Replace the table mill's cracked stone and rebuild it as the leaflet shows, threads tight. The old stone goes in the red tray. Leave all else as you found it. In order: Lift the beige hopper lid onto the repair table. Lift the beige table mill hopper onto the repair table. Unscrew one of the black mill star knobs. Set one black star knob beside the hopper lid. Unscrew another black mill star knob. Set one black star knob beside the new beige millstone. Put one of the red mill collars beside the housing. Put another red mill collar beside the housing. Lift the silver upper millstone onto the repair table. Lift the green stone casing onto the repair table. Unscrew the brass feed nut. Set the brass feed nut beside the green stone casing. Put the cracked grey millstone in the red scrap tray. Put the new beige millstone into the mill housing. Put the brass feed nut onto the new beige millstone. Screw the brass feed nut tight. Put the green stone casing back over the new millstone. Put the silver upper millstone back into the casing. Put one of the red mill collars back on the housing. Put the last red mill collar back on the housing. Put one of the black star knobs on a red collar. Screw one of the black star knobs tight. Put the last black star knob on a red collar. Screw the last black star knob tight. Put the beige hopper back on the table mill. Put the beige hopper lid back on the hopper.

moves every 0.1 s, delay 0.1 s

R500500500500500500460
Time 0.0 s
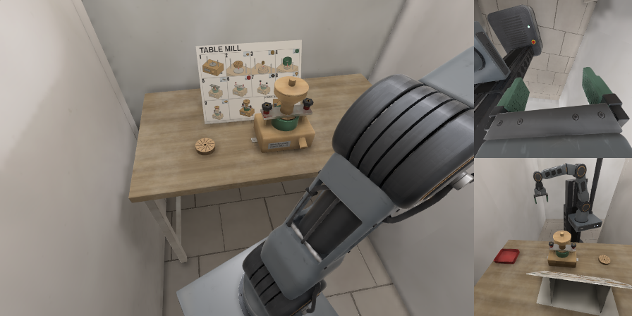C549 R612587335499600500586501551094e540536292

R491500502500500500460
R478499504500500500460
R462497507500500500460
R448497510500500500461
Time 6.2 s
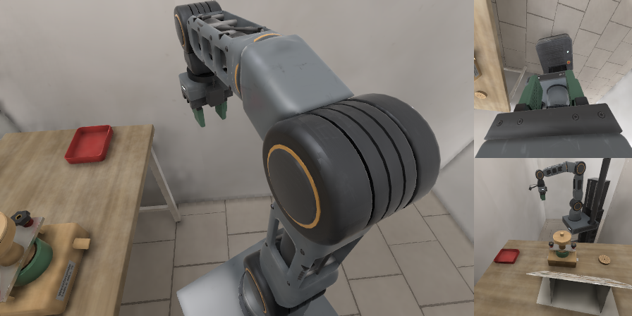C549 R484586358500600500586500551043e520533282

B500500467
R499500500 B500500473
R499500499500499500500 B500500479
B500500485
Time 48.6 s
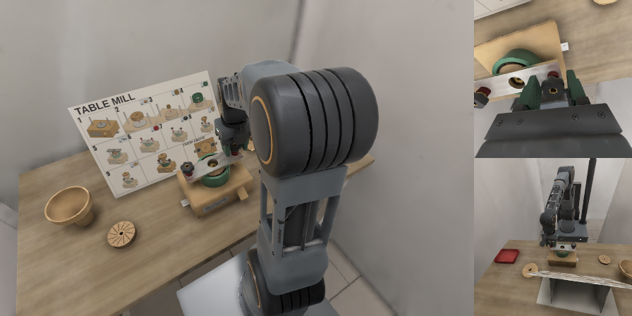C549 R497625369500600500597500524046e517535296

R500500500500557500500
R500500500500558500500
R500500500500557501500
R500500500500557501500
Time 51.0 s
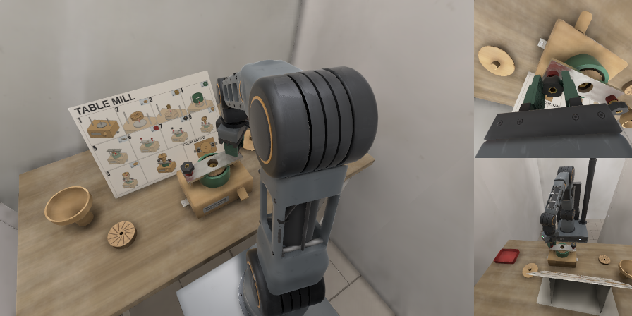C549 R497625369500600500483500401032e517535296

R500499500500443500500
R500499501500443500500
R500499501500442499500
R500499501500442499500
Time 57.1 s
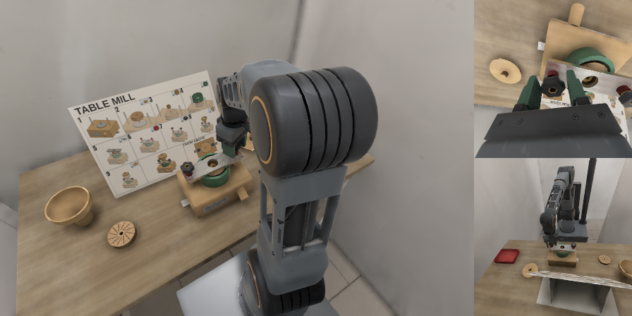C549 R497625369500600500444500417046e517535297

R500500500500499500460
R500500500500500500460
R500500500500500500460
hold
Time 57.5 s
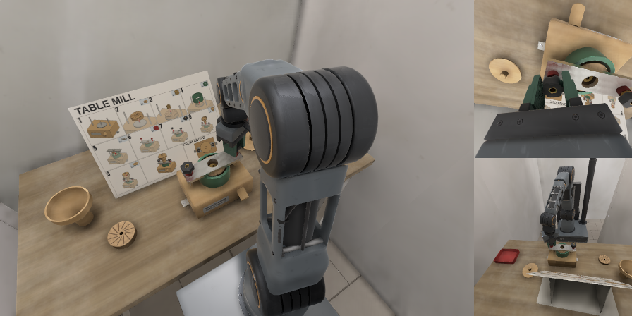C549 R497625369500600500444500417032e517535297

hold
R500499500500491500500
R500499500500469500500
R500499500500450500500
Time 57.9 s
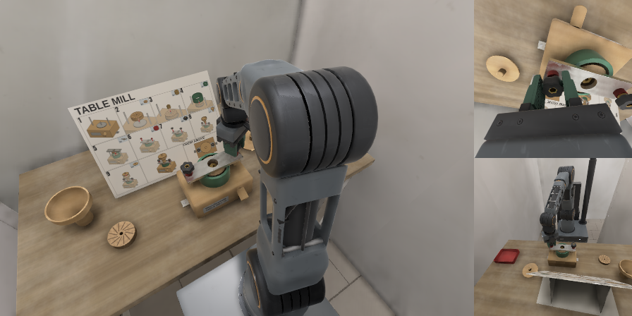C549 R497625369500600500463500407032e517535296

R500499500500444500500
R500499500500443500500
R500499501500442500500
R500499501500443500500
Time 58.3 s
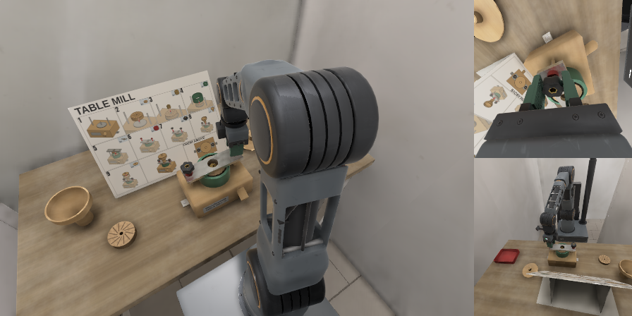C549 R497625369500600500547500412032e517535296

R500499501500443500500
R500499501500443500500
R500499501500442500500
R500499501500442500500
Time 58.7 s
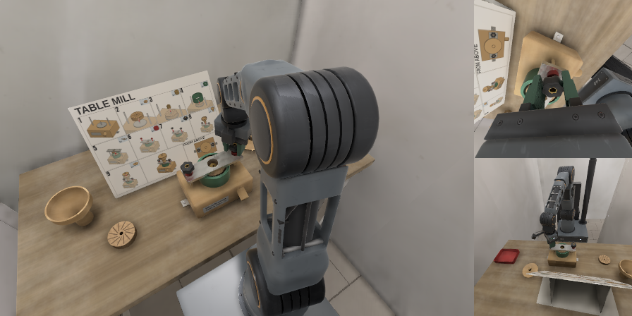C549 R498625369500600500599500490032e517535296

R499499501500443499500
R499499501501443499500
R499499501500442500500
R499499501500443499500
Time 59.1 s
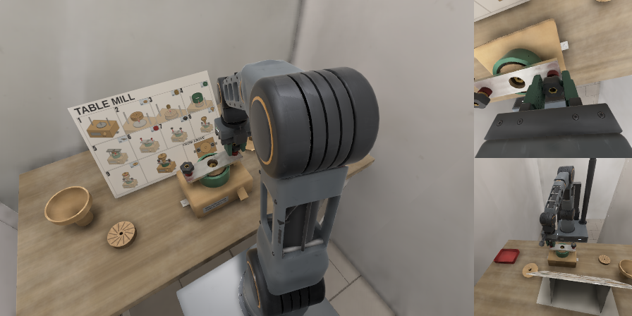C549 R498625369500600499579501562032e517535296

R499499501501443499500
R499499501501443500500
R499499501501442500500
R499499501501442499500
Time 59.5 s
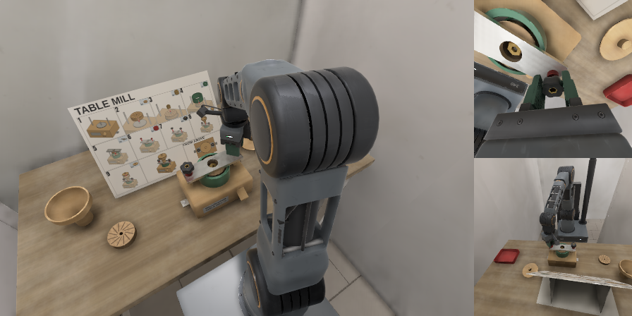C549 R498624369500600499493501600032e517535296

R499499501501443500500
R499499501501443500500
R499499500501442500500
R499498500501442500500
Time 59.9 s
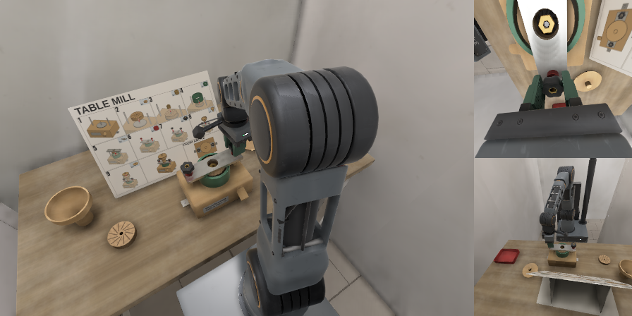C549 R498624369500600500426500567032e517535296

R499498500500443500500
R499498500500452499500
R500499500500474500500
R500500500500492500500
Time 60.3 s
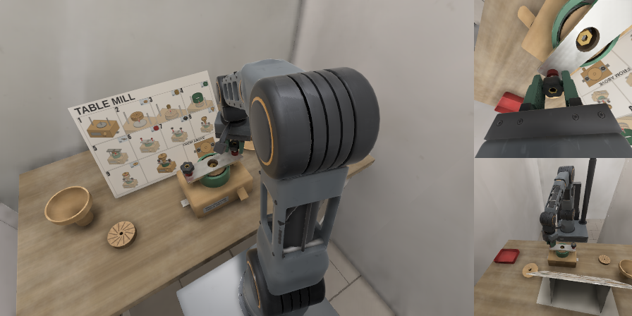C549 R498624369500600500400500507032e517535296

hold
hold
R500493500
R500486500
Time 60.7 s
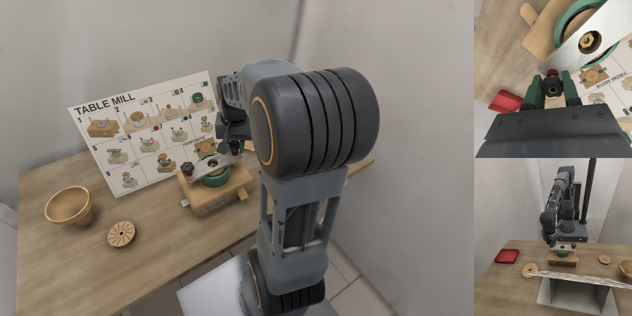C549 R498622369500600500400500506032e517535295

R501478501
R503476503500503500500
R508486507500515500500
R512501511500528500500
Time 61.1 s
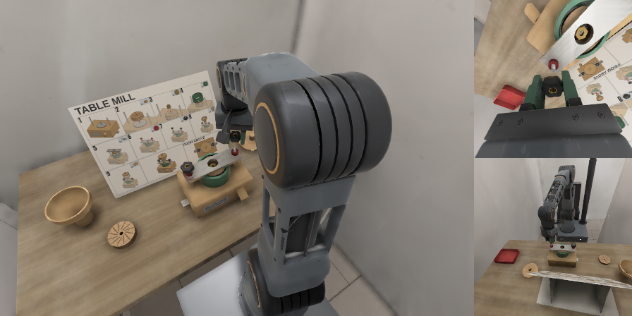C549 R499614371500600500401500516032e518534294

R513513512500537500500
R512518511500542500500
R511520510500545500500
R510520511500546500500
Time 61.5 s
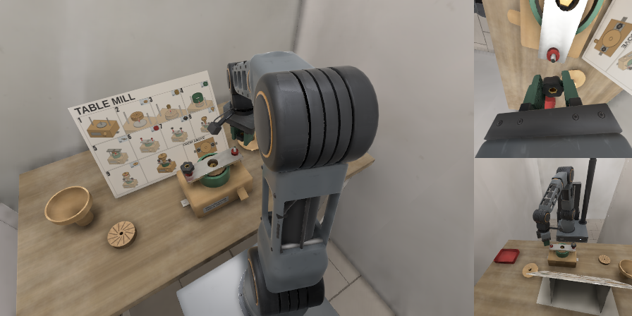C549 R504621375500600500429500571032e518536300

R511519510501547500500
R511519510501547500500
R511519510500547500500
R511519511500548500500
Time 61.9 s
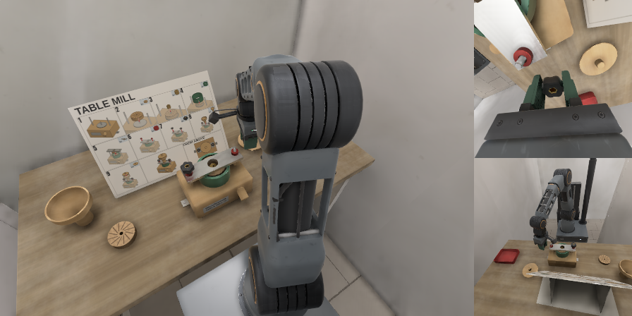C549 R510631381500600500502500600032e518538307

R511519510501547500500
R510520509501546500500
R509520509500545500500
R509521509500542500500
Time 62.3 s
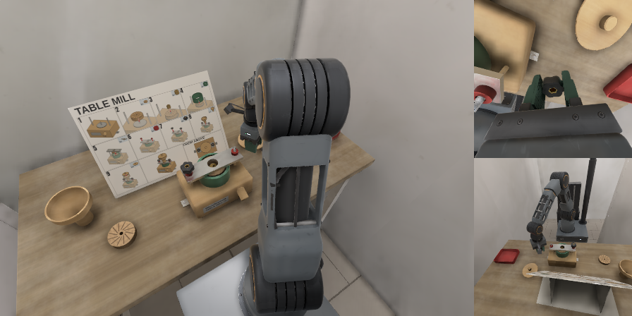C549 R514639384500600500559500580032e519541315

R508523507500533500500
R507527506500522500500
R505532504501512500500
R503535502
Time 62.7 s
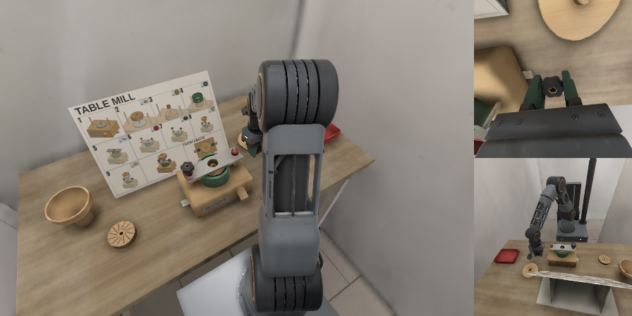C549 R517651387500600500584500554032e519546323

R501530501
R500522500
R500514500
R499509500
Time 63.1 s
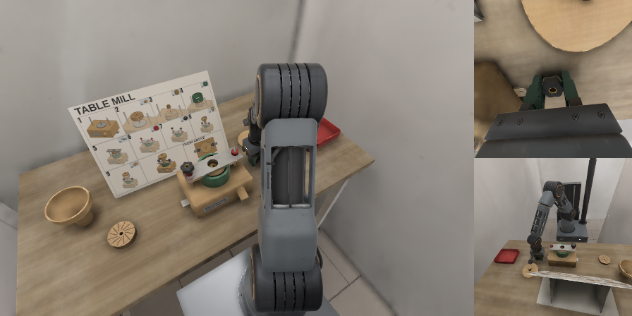C549 R517662387500600500585500553032e519550329

hold
R500501500
hold
hold
R500501500500500500517
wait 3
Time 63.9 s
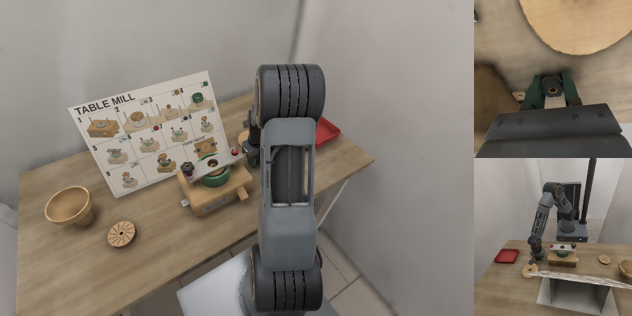C549 R517663387500600500585500553032e519551330

hold
hold
hold
hold
R500494500
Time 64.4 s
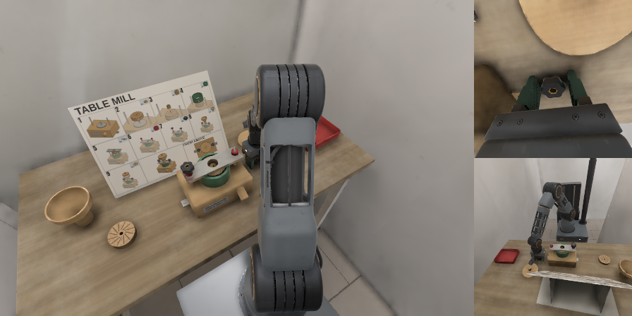C549 R517663387500600500585500553049e519551330

R500483500
R500470500
R500459500
R500454500
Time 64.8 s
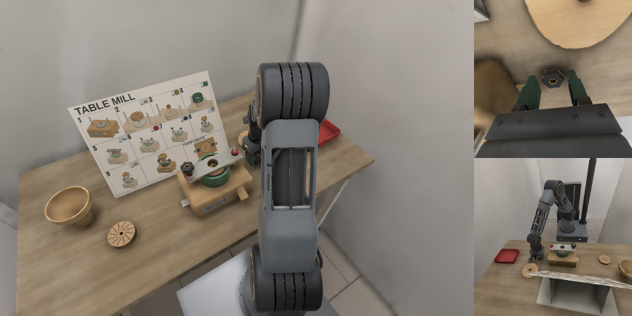C549 R517653387500600500584500553049e519546323

R499452499
R494455495499505500500
R487462490499514500500
R480470486500526500500
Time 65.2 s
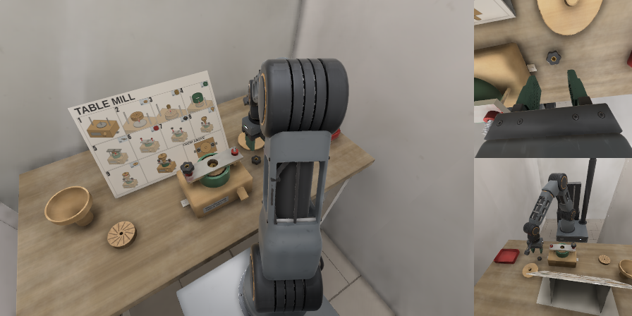C549 R515633386500600500588500548049e519540311

R475478482500536501500
R472483480500543501500
R471485479500546501500
R471485479499547501500
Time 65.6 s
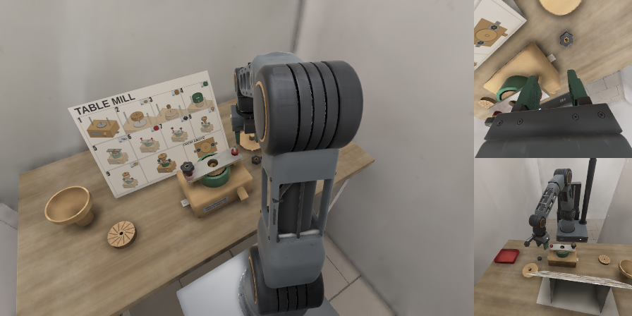C549 R504623378500600501600500494049e517536301

R471485479499548501500
R471485479500549500500
R471485478500549500500
R471485478500549501500
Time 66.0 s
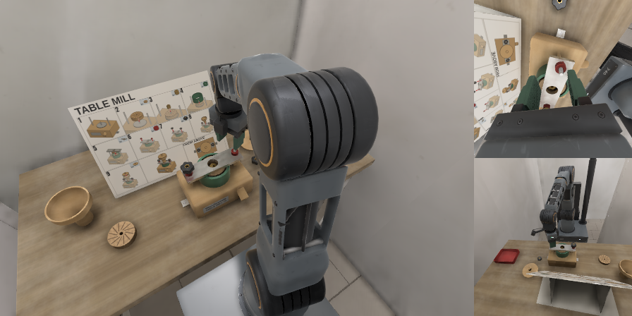C549 R491617368501600500570500429049e516534293

R471485480500549501500
R471485479499548501500
R470485479500547501500
R470487479500545501500
